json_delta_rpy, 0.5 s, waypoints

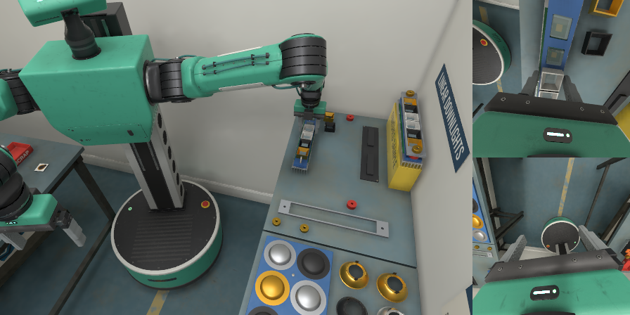R 577 41 1115, 0 0 -100, 0 -100 0, 110. L -5 694 845, 3 6 -100, 34 94 6, 50. Base. Camera 880 430 1633, -69 -2 -72, 3 100 -6

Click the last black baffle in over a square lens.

{"right": {"position": {"x": 0.4, "y": -1.8, "z": -0.2}, "rotation": {"roll": 0.1, "pitch": 0.0, "yaw": 0.0}}, "left": {"position": {"x": -4.9, "y": 7.9, "z": 33.1}, "rotation": {"roll": 0.0, "pitch": 0.1, "yaw": 0.0}}, "base": {"forward": 0.0, "left": -0.2, "turn_left": -0.1}}
